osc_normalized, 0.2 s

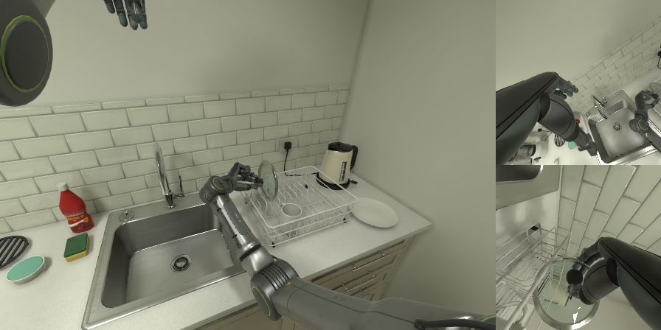R 816 -343 353, 1 -95 -31, 100 1 0, 31, tips 19 30 148, 28 80 149, 7 79 149, -12 51 67, -26 49 60. L 710 -23 894, 0 0 -100, -100 0 0, 114, tips 18 13 147, 25 -124 148, 5 -124 149, -15 -125 145, -33 -123 122. Camera 143 -35 842, 81 -33 -49, -37 -93 0

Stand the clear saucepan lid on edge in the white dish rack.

[-0.001, -0.010, -0.103, 0.000, 0.000, 0.000, 0.72, 0.000, 0.000, 0.000, 0.000, 0.000, 0.000, 0.000, 0.000, 0.000, 0.000, 0.000, 0.000, 0.000, 0.000, 0.000, 0.000, 0.000, 0.000, 0.000, 0.000, 0.000, -1.00, 0.000, 0.000, 0.000, 0.000, 0.000, 0.000, 0.000, 0.000, 0.000, 0.000, 0.000, 0.000, 0.000, 0.000, 0.000]
